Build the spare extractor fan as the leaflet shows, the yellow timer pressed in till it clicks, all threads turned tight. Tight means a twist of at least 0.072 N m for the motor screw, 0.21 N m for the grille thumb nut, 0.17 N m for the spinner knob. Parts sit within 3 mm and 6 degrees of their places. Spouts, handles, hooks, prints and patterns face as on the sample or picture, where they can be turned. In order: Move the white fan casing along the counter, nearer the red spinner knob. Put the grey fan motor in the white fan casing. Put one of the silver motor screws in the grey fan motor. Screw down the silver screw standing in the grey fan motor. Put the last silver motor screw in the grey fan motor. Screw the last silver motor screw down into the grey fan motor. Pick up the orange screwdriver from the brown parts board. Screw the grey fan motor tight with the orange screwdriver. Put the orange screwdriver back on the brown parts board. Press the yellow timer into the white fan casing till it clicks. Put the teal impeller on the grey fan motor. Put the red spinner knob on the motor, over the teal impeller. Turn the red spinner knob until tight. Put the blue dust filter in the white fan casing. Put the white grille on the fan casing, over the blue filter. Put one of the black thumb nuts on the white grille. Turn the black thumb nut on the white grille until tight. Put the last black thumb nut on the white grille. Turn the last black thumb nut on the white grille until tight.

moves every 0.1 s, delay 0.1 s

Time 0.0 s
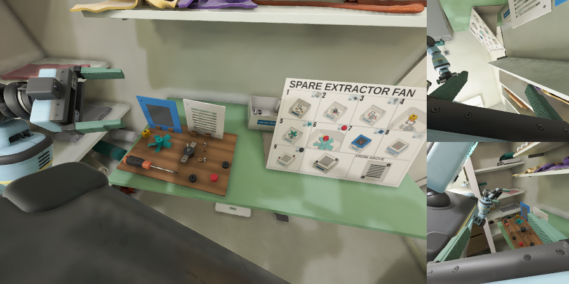C548 R550524257410507543543494590110e619593214 L454540316597507524482457588110e387605269

hold
R500497499e502495496 L500497500
R499490499e506485490 L500489499e499490499
R499482498501500500500e506475485 L499481498501500500500e499482498
R500475498501500499500e506469485 L499475499e498476499
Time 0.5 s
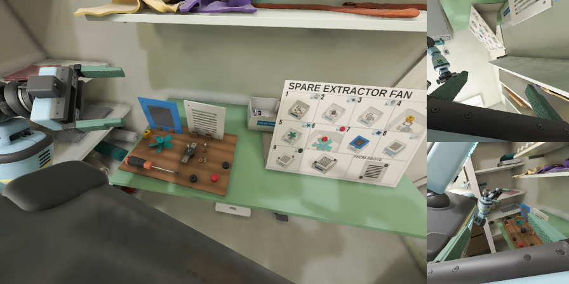C548 R551524258410507543543494590110e621591212 L455539317597507524482456588110e388605270

R500471499501500499500e506465487 L500471499501500499500e497472500
R499474499e503469488 L500474499e498475498
R499478499e499475487 L499478499e499477497
R500481500e497477486 L500481500e500478495
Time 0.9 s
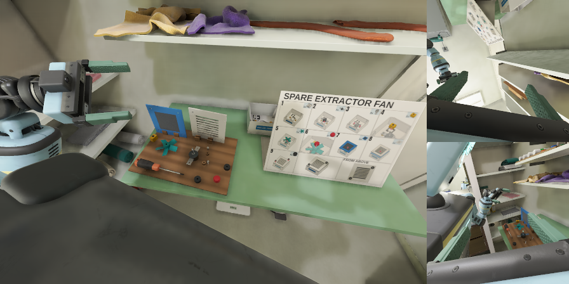C548 R553524263410507543542492590110e625588213 L457539322597506524481455587110e389605275

R501481501e497476485 L500481501e499477494
R501485502e495478483 L501485501e499479492
R501493503499500501500e493484480 L501494502499500501500e500483489
R502501504498500501500e496493485 L501502503498500501500e499492491
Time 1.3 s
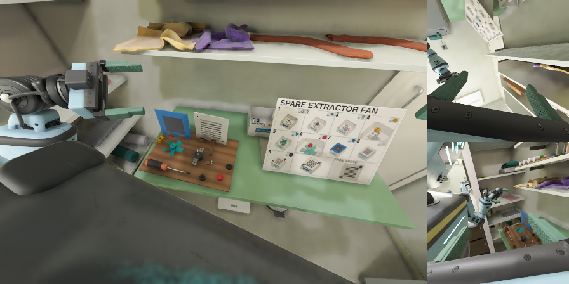C548 R557528272410506543542493590110e627590214 L461543331597506523482456588110e393607280

L501504502e499498497
hold
hold
hold
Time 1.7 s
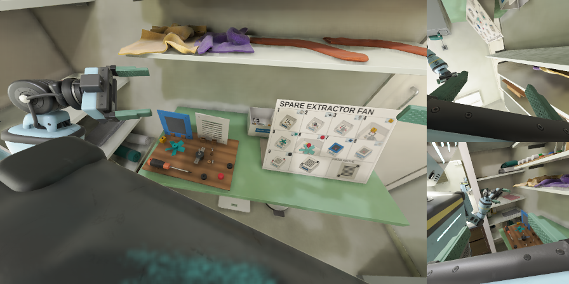C548 R558529273410507543542494590110e627590213 L461545332597507523482457588110e393607280

B502500500
B512497500
B527494500
B537492501
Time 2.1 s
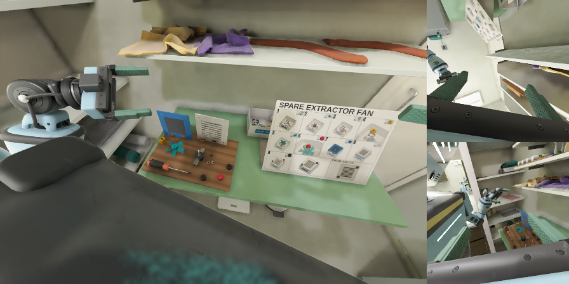C548 R558529273410507543543494590110e627590212 L461544332597507523482456588110e392607279

B537492501
B526494500
L497498496500500500500
hold
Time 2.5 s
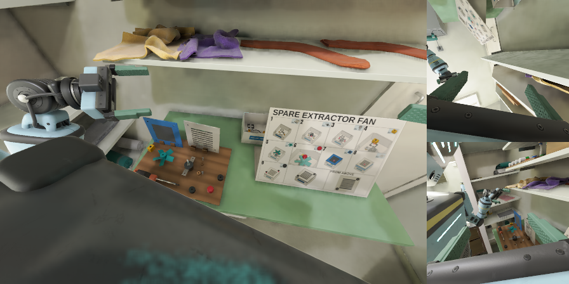C548 R557529273410507543542495590110e627590212 L461545332597508523482457588110e392607279

hold
L499500500
L502501503
hold
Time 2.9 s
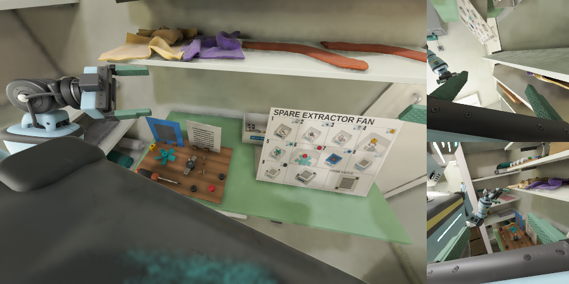C548 R557529273410507543543494590110e627590212 L461545332597507523482457588110e392607280

hold
hold
hold
hold
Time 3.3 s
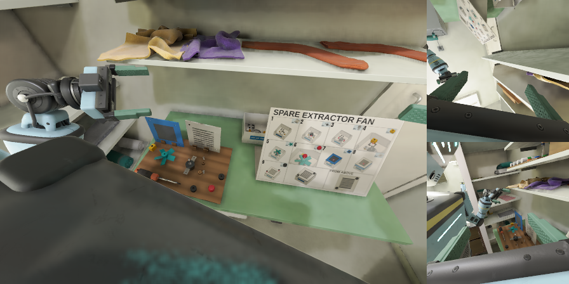C548 R558529273410507543543494590110e627590213 L461545332597507523482457588110e393607280

L504504501499500502460
L508510502498501506460
L515517505497502510460
L520524508495503514460
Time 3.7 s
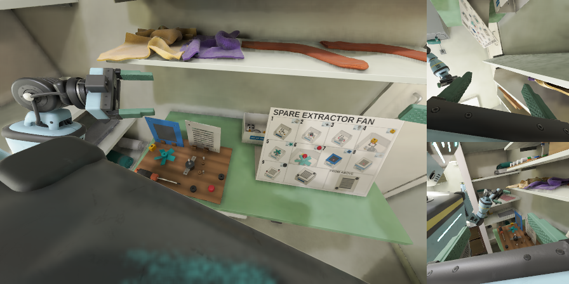C548 R557529273410507543543494590110e627590213 L466550334596519521488459590074e390604282

L524528507494503516460
L526530505494503517463
L527532502494502518500
L527533498494502518500
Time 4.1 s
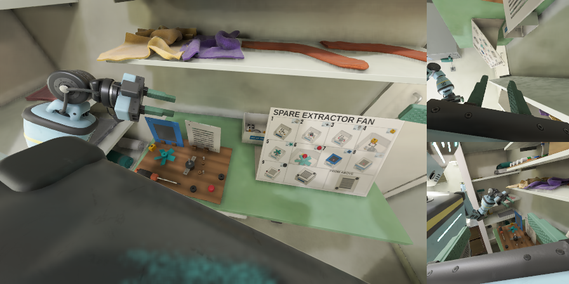C548 R557529273410507543543494590110e627590213 L476562336589543515500465594030e385592289

L528534494494501517500
L529535491493501517500e510484527
L530537488493501517500e523495530
L531537486493500517500e532503529
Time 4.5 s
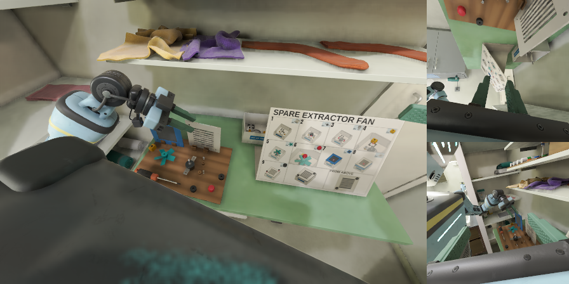C548 R557529273410507543543494590110e627590213 L489578333575566509509477597030e389585301

L531537484494500518500e539509527
L530538482494500518500
L529539481494500518500
L528538481495501518500
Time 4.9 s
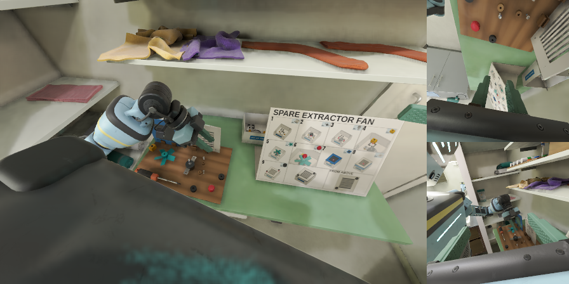C548 R558529274410507543542494590110e627590213 L502596326554584502513490599030e407590312

L526536482496501517500
L523532484496500516500
L517524488497500512500
L510515492498501507500e518501505
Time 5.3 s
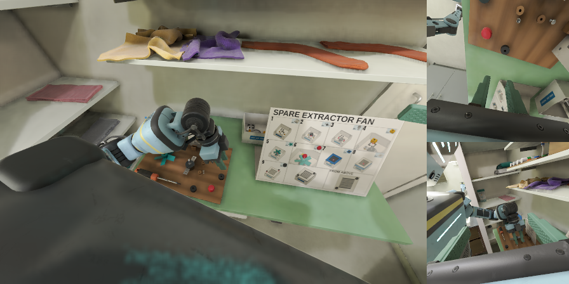C548 R558529273410507543543494590110e627590213 L512611319532595496515499599030e425594317

L504507496499501503500e507498504
L501502499500500501500
L500499500
hold
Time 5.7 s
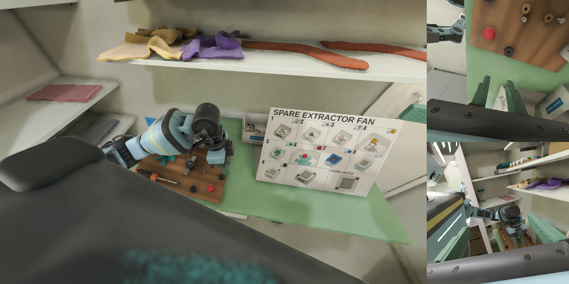C548 R557529273410507543543494590110e627590213 L513611318530595496515500599030e427593317

hold
B508498500
B520495500
B527493500
B523495500
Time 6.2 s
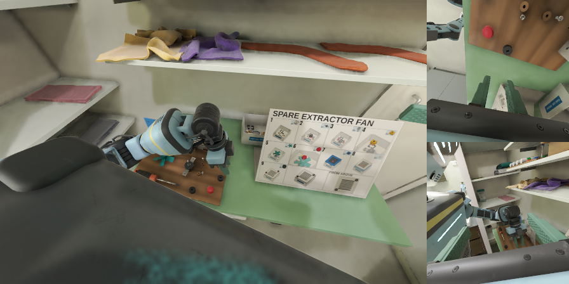C548 R558529273410507543543494590110e629590215 L513611319531595496515500599030e429593320

hold
hold
hold
hold
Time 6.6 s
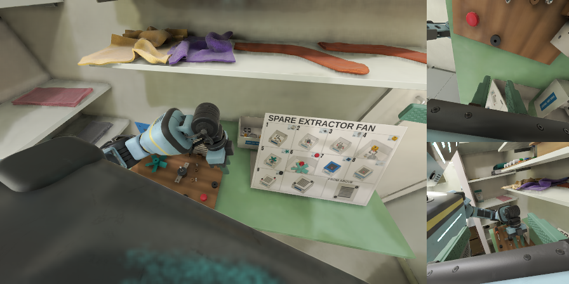C548 R557529273410507543542494590110e628590213 L513611319531595495515500599030e427593318

hold
hold
hold
hold
